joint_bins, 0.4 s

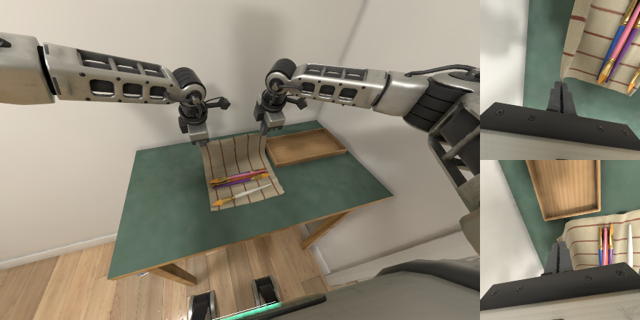R joints 86 41 -90 91 -105 76 -41, 542 -190 124, 27 2 -96, -96 -6 -27, 2. L joints 105 10 -117 81 -87 64 -15, 529 25 124, 27 2 -96, -96 -6 -27, 2. Torso joints 404. Base. Head -12 48. Camera 117 -16 475, 65 -14 -74, -21 -98 0

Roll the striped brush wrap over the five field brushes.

111 106 123 83 113 98 113 0 102 114 120 84 113 109 113 1 128 128 128 128 128 128
